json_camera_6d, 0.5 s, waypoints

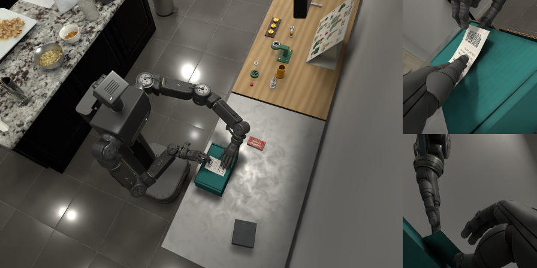R 34 148 1495, 81 56 15, 38 -32 -87, 20, tips 13 23 104, 20 55 105, 5 55 105, -8 34 56, -18 33 50. L 158 121 1543, 7 44 89, 52 -78 35, 26, tips 47 -87 63, 22 -121 81, 3 -129 86, -15 -121 82, -33 -104 71. Base. Camera 1549, -9 -43 -90
{"right": {"position": [0.034, 0.148, 1.495], "rotation": [0.441, -0.762, 0.474, 0.379, -0.321, -0.868], "gripper": 0.020, "thumb": [0.013, 0.023, 0.104], "index": [0.020, 0.055, 0.105], "middle": [0.005, 0.055, 0.105], "ring": [-0.008, 0.034, 0.056], "little": [-0.018, 0.033, 0.050]}, "left": {"position": [0.158, 0.121, 1.543], "rotation": [-0.852, -0.440, 0.286, 0.520, -0.780, 0.348], "gripper": 0.026, "thumb": [0.047, -0.087, 0.063], "index": [0.022, -0.121, 0.081], "middle": [0.003, -0.129, 0.086], "ring": [-0.015, -0.121, 0.082], "little": [-0.033, -0.104, 0.071]}, "base": [0.000, 0.000, 0.000]}

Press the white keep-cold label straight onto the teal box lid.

{"right": {"position": [0.034, 0.147, 1.495], "rotation": [0.440, -0.761, 0.476, 0.379, -0.323, -0.867], "gripper": 0.020, "thumb": [0.012, 0.022, 0.104], "index": [0.020, 0.056, 0.105], "middle": [0.005, 0.055, 0.105], "ring": [-0.008, 0.034, 0.056], "little": [-0.017, 0.033, 0.050]}, "left": {"position": [0.159, 0.127, 1.557], "rotation": [-0.849, -0.440, 0.293, 0.523, -0.780, 0.344], "gripper": 0.025, "thumb": [0.047, -0.087, 0.063], "index": [0.022, -0.121, 0.081], "middle": [0.004, -0.128, 0.086], "ring": [-0.015, -0.121, 0.083], "little": [-0.034, -0.104, 0.071]}, "base": [0.000, 0.000, 0.000]}
